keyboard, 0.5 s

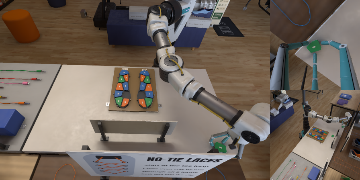R 431 716 241, 0 100 1, -24 -1 97, 54, tips 0 -33 199, 28 17 200, -29 17 199. Base. Camera 733, 2 78 63, 100 -3 0

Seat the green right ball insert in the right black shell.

> f2 x14 thumb 0 3 0 index -7 -3 0 middle 8 -4 0
